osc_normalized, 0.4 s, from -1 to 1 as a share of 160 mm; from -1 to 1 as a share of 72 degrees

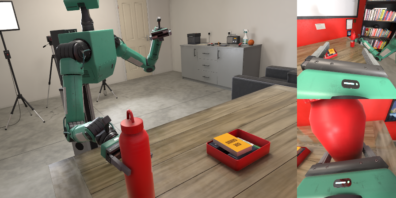R 541 -696 174, 85 -43 -29, -45 -89 -1, 89. L 474 111 508, 23 -97 -7, -96 -22 -17, 110. Camera 748 -1230 576, -26 91 -32, 96 25 -9

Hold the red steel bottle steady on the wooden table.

[-0.004, 0.006, 0.008, 0.000, 0.000, 0.000, -0.44, 0.000, 0.000, 0.000, 0.000, 0.000, 0.000, -1.00]
